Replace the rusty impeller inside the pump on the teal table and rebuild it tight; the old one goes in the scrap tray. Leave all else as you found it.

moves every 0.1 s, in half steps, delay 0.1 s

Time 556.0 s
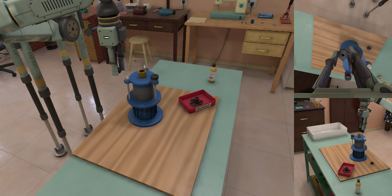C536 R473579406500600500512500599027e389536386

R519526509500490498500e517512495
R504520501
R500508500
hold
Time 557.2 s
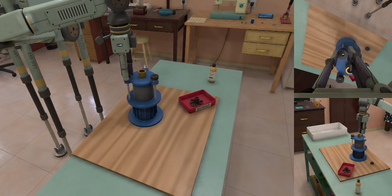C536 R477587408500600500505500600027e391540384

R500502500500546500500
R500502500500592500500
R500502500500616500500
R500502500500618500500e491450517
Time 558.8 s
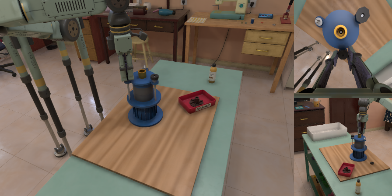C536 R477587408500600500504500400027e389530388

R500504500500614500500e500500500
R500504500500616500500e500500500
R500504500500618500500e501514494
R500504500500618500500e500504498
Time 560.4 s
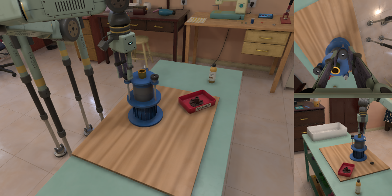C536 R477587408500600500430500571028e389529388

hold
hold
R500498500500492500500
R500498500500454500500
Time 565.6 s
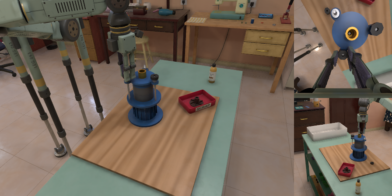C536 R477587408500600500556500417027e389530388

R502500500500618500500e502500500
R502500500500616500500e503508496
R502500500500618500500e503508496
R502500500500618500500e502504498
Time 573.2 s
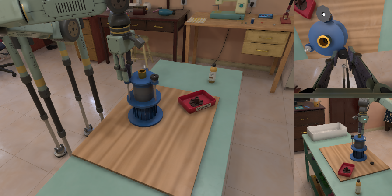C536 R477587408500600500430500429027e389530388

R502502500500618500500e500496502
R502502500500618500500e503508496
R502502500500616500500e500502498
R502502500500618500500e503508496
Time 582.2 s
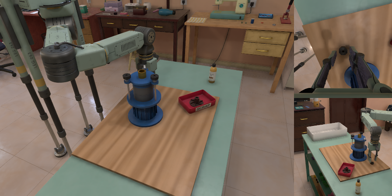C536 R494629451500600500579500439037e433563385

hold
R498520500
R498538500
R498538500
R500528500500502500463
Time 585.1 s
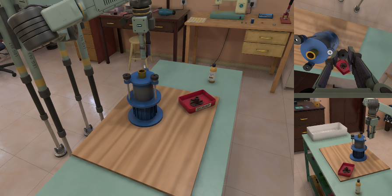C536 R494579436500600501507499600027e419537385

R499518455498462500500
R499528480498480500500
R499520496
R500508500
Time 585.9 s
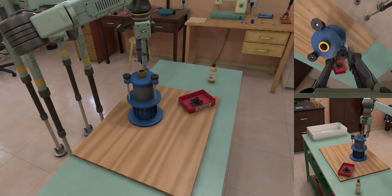C536 R493584428500600500482500598027e416541384

R500520500
R502518500
hold
hold
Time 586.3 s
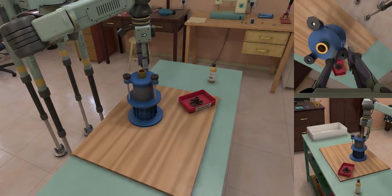C536 R493587428500600500482500598027e416542384

R500502500
hold
R500502500500508500500
R500502500500546500500
R500502502500588500500
R500502502500610500500
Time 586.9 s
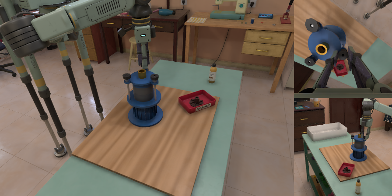C536 R493587428500600500504500600027e416539384

R500502502500614500500
R500502502500614500500e488452514
R502502502500618500500e490458513
R502502502500616500500e497486504
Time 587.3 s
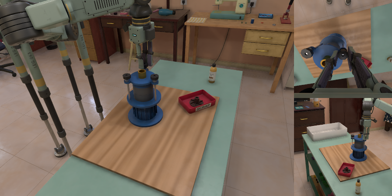C536 R493587428500600500576500565027e413531387

R502502502500616500500e500494502
R502502502500616500500e500506498
R502502502500616498500
R502502502500616500500e500498500
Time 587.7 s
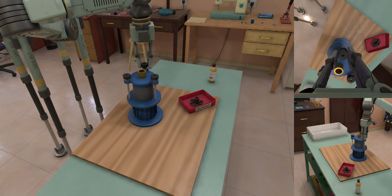C536 R493587428500600500600500498027e413531387

R502502502500618500500e500496500
R502502500500614498500e503510496
R502502500500614500500e500498500
R502502500500616500500e502506498
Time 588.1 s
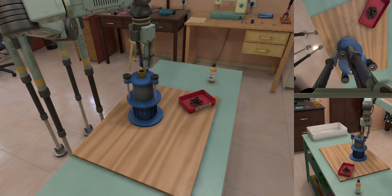C536 R493587428500600500565500424027e413530387

R502502500500616500500e500498502
R502502500500616500500e502508498
R502502500498616500500e500498500
R502502500500616500500e501508496
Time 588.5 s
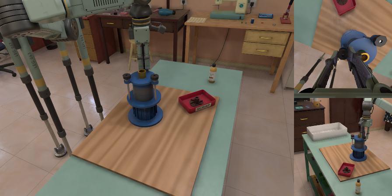C536 R493587428500600500488500401027e413530387

R502502500500616500500e500496502
R502504500498614500500e502504498
R502504500498616500500e502494502
R502504500500616500500e502498500
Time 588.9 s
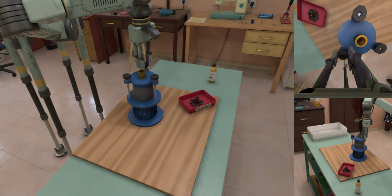C536 R493587428500600500418500443027e413531387

R502504500500618500500e500496502
R500504500500614500500e499492504
R500504500500608500500e502502500
R500504500500570500500
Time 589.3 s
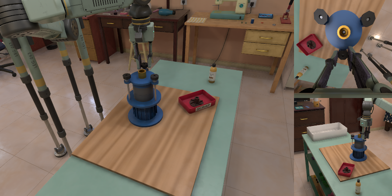C536 R493587428501600500405500531027e413530387

hold
hold
hold
R500504500500500500510
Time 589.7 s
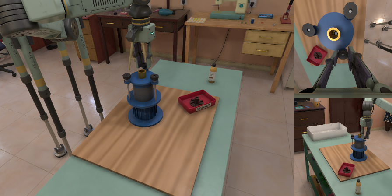C536 R493587428501600500414500551027e413530387

hold
hold
hold
R500498498500474500500
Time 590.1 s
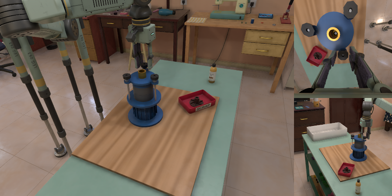C536 R493588428501600500414500551037e413530387

R500498500500430500500e510534489
R502500500500396500500
R500500500500386500500
R500500500500384500500
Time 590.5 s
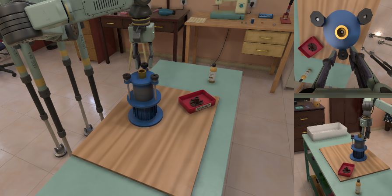C536 R493587428500600500400500500037e414537385

R500500502500382500500e513526496
R502500500498384500500e504506499
R500500500498382500500
R500500500500382500500e500500500
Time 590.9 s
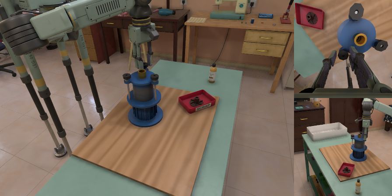C536 R494587428500600500433500425037e416541384

R500500500500382500500e500502500
R500498500500384500500e500494502
R500498502500382500500e498498500
R500500500500384500500e502502500
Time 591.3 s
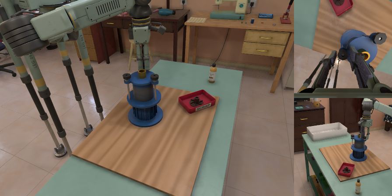C536 R493587428500600500502500400037e416541384

R500500500500384500500e500494502
R500500500500384500500
R500498500500382500500e500492502
R500500500500384500500
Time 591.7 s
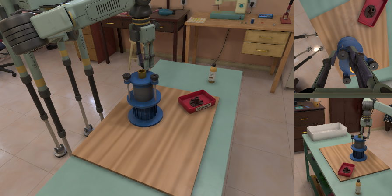C536 R493587428500600500583500444037e416541384

R500500500500384500500e500492502
R500502500500382500500e502496502
R500498500500382500500
R500500500500384500500e500500500
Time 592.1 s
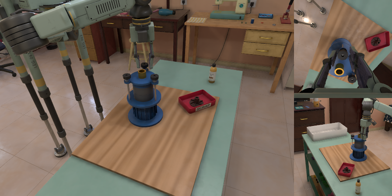C536 R493587428500600500597500524037e416541384

R502500500500384500500
R500498500500384500500e500492502
R500500500500384500500e498500500
R500500500500382500500
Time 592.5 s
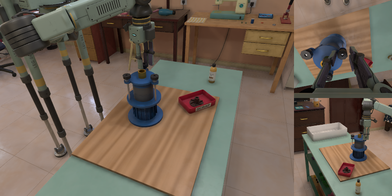C536 R494587428500600500547500588037e416541384

R500500500500382500500
R500500500500406500463
R500500500500452500500
hold
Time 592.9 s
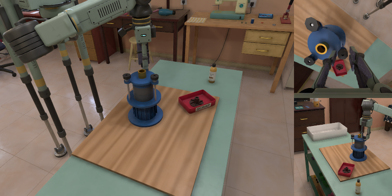C536 R494587428500600500477500597035e418547383

hold
hold
hold
hold
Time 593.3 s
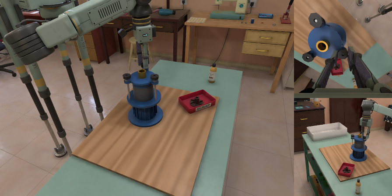C536 R494587428500600500475500597027e418547383

hold
hold
hold
R500500500500546500500
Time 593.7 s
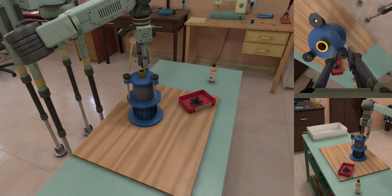C536 R494587428500600500475500597027e418547383

R500500500500594500500e489462506
R500500500500616500500
R500500502500618500500
R500500502500618500500
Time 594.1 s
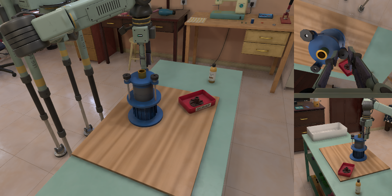C536 R494587428500600500538500592027e415539384

R500500502500614500500
R500500502500618500500
R500500502500616500500e494472509
R500500502500618500500e497484506
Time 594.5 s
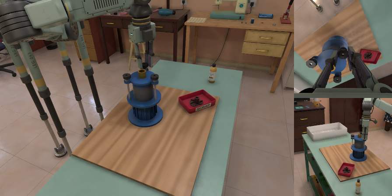C536 R494587428500600500590500544027e413532386

R500500502500616500500e502500500
R499500504500616500500e502500500
R501500504500618500500e504504499
R501500504500618500500e502498500
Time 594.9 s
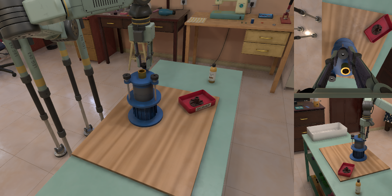C536 R493587428500600500592500461027e413531387

R502500502500616500500e499490504
R502500502500616500500e502496502
R502500502500616500500e505508497
R502500502500616500500e504504499
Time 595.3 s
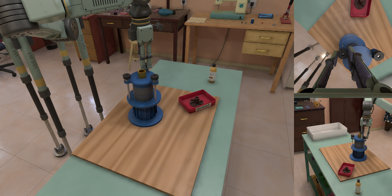C536 R493587428500600500522500402027e413530387

R504500503500618500500e502494502
R504500503500618500500e502498500
R504500503500618500500e505508497
R502500500500616500500e502504498
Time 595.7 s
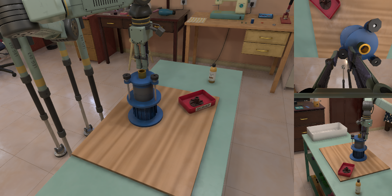C536 R493587428500600500442500419027e413530387

R502500500500618500500e500494502
R502500500500618500500e502496502
R502502500500618500500e502498502
R502502500500618500500e502504498
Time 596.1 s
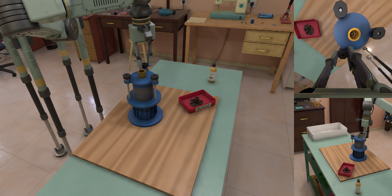C536 R493587428500600500402500479027e413530387

R502502500500610500500
R502500500500570500500
R500500500500528500500
hold
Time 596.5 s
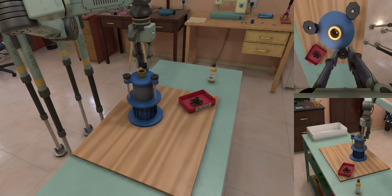C536 R494587428500600500413500549027e413528388

hold
R500500500500500500510
Re502508498
hold
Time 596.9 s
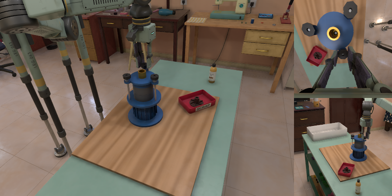C536 R494587428500600500414500551028e413528388

hold
R500500500500492500500
R500500500500452500500
R500500500500410500500
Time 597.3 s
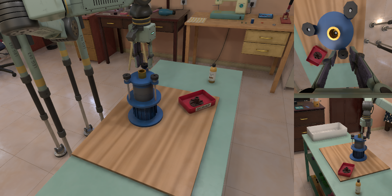C536 R494587428500600500413500549037e413528387

R500502500500386500500
R500502500500384500500
R500500500500382500500e514546488
R500500500500382500500
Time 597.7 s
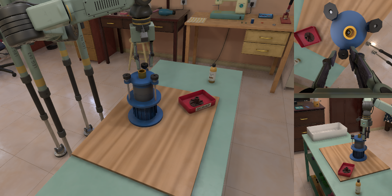C536 R493587428500600500402500479037e415536385

R500500500500386500500e504510499
R500500500500382500500
R500500500500384500500e500492502
R502502500500382500500e500496500
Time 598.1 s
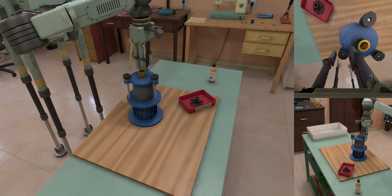C536 R493587428500600500450500413037e416541384

R500500500500382500500e498496500
R500500502500380500500e498500500
R500500500500382500500e502502500
R500500500500384500500e500494502
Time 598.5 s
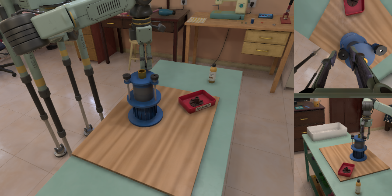C536 R494587428500600500542500409037e416541384

R500500500500382500500
R500500500500382500500e500500500
R500500500502384500500e498500500
R500498500500384500500e500502500
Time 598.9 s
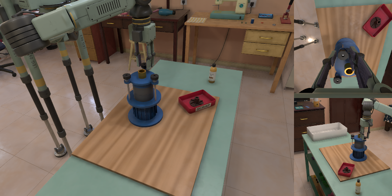C536 R494587428500600500596500472037e416541384

R500500500500386500500e498498500
R500500500500384500500
R500500500500382500500e498492502
R500502500500382500500
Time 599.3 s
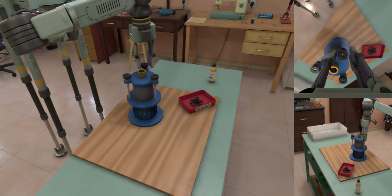C536 R494587428500600500590500544037e416541384

R500500500500384500500e498492502
R500500500500382500500e500494502
R500498500500384500500
R500500500500392500463
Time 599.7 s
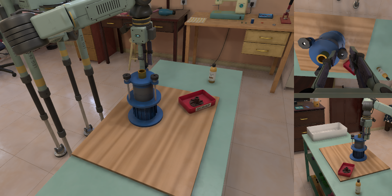C536 R494587428500600500516500599037e416542384

R500502500500430500500
R500500500
hold
R500500502500500500500
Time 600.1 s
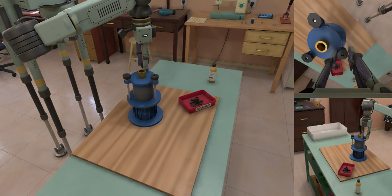C536 R494587428500600500475500597028e417545383

hold
hold
hold
hold
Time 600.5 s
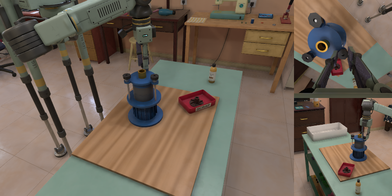C536 R494587428500600500475500597027e417545383

hold
R500500502500548500500
R500500502500594500500
R500500502500618500500
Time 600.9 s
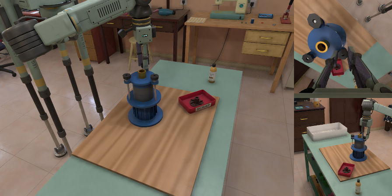C536 R494587428500600500485500599027e417544383

R500500502500618500500
R500500502500620500500e488450512
R500500502500622500500
R500500502500620500500
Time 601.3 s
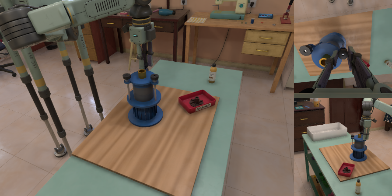C536 R494587428500600500563500577027e415536385

R500500502500618500500e497486506
R500500502500620500500e498494502
R500500502500620500500e502506498
R499500504500620500500e500496502
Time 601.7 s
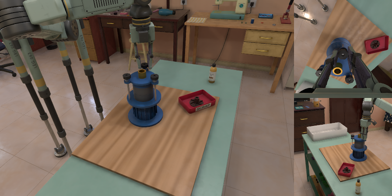C536 R493587428500600500600500493027e413531386

R501500504500620500500e502500500
R501500504500618500500e500494502
R502500502500618500500e502504498
R502500502500622500500e500498500
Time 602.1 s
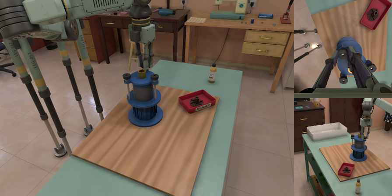C536 R493587428500600500561500421027e413531387

R502500502500620500500e502504498
R502500502500620500500
R502500502500620500500e502500500
R502500502500620500500e502496502
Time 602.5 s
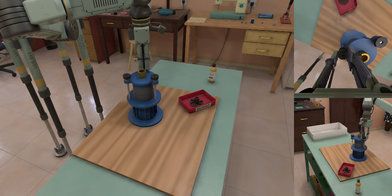C536 R493587428500600500480500402027e413530387

R502500502500618500500e504504499
R502500502500620500500e502494502
R502500502500620500500e504504499
R502500502500620500500e502496502
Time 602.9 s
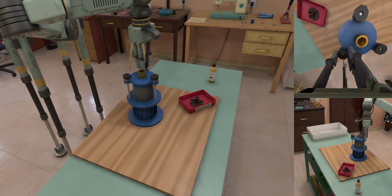C536 R493587428500600500414500450027e413530387

R502500500500618500500e504504501
R502500500500618500500e502496502
R502500500500610500500
R500500500500570500500
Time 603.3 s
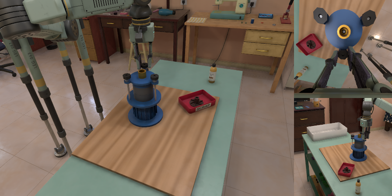C536 R493587428500600500405500531027e413528387

hold
hold
hold
R500500502500500500510
